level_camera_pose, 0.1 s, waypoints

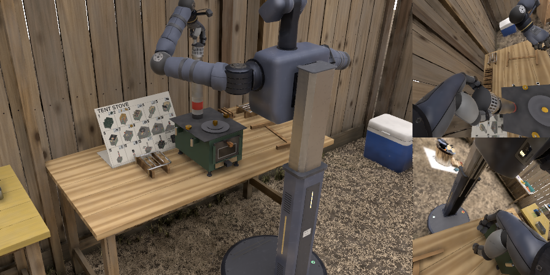R 347 810 2005, 1 100 -1, -27 -1 -96, 32, tips 15 23 124, 24 70 125, 6 70 125, -10 40 66, -22 39 59. L -35 556 1991, -5 100 -8, -42 -9 -90, 48, tips 15 -14 124, 24 -77 125, 6 -78 125, -10 -43 56, -22 -42 51. Base. Camera 1836, 0 46 89, 100 -1 0
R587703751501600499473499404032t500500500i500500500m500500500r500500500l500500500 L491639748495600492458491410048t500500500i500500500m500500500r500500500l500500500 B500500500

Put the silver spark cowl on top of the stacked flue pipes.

R587703751501600499473500404032t499500500r500499499l501500499 L490643746499600500458500409034t502465491i498516496m500519494l501501501
